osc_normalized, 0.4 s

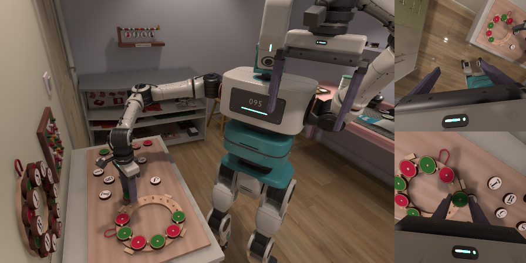R 502 -314 79, 0 0 -100, -24 -97 0, 53. L 395 195 536, 0 0 -100, 0 -100 0, 128. Base. Camera 905 262 745, -72 -49 -49, -57 82 4

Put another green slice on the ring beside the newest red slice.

[0.076, 0.079, -0.088, -0.001, 0.000, 0.085, 0.33, 0.000, 0.000, 0.000, 0.000, 0.000, 0.000, -1.00, 0.000, 0.000, 0.000]
